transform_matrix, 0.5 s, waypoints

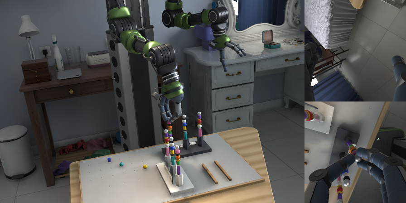R 587 -299 172, -22 -1 -97, -97 -5 22, 2, tips 0 -9 145, 12 11 146, -12 10 146. L 438 224 246, 66 0 -76, -75 6 -65, 126, tips 0 75 145, 12 -74 147, -12 -74 147. Base. Camera 1452 -957 670, -77 52 -37, 59 81 -9
right matrix: 0.052 -0.973 -0.224 0.587 -0.999 -0.050 -0.015 -0.299 0.003 0.224 -0.975 0.172; gripper: 0.002; thumb: 0.000 -0.009 0.145; index: 0.012 0.011 0.146; middle: -0.012 0.010 0.146
left matrix: -0.044 -0.754 0.655 0.438 -0.998 0.056 -0.004 0.224 -0.034 -0.654 -0.756 0.246; gripper: 0.126; thumb: 0.000 0.075 0.145; index: 0.012 -0.074 0.147; middle: -0.012 -0.074 0.147
base: 0.000 0.000 0.000

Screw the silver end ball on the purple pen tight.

right matrix: 0.053 -0.973 -0.224 0.587 -0.999 -0.051 -0.016 -0.299 0.004 0.225 -0.974 0.172; gripper: 0.018; thumb: 0.000 -0.019 0.145; index: 0.012 0.019 0.146; middle: -0.012 0.019 0.146
left matrix: -0.045 -0.755 0.654 0.438 -0.998 0.056 -0.004 0.224 -0.033 -0.653 -0.756 0.246
